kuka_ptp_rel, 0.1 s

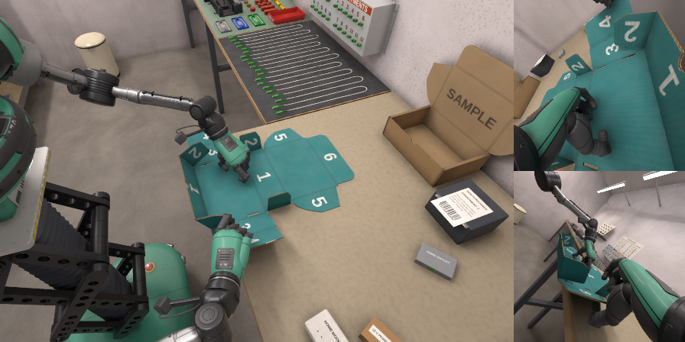R joints 1 39 -3 95 111 -62 -87, 444 -202 74, 31 53 -79, 24 76 61, 29, tips 16 16 107, 16 76 107, 6 43 74, -10 40 66, -21 39 60. L joints 37 25 -47 84 56 -58 -26, 502 40 -1, 1 0 -100, -50 86 0, 28, tips 16 -17 107, 16 -77 107, 6 -43 75, -10 -40 66, -22 -39 59. Torso joints 341. Base. Camera 419 -531 693, 17 62 -76, 95 -30 -4

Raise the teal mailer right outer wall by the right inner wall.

R: PTP_REL {A1 3.02, A2 2.05, A3 -3.42, A4 2.51, A5 -3.34, A6 0.31, A7 5.69}
R: GRIP(27.7)
L: GRIP(28.2)
